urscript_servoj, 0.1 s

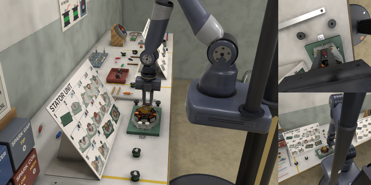R joints 3 46 120 1 13 -100, 352 -16 857, 0 0 -100, -99 -10 0, 19. Torso joints 587. Base. Camera 148 1086 1483, 19 -87 -46, -97 -22 2
servoj([0.0591, 0.8109, 2.1002, 0.0227, 0.2269, -1.7535])
rq_move(210)
set_torso([0.587])
set_base([0.000, 0.000, 0.0000])

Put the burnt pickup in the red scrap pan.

servoj([0.0600, 0.7728, 2.1093, 0.0222, 0.2542, -1.7542])
rq_move(216)
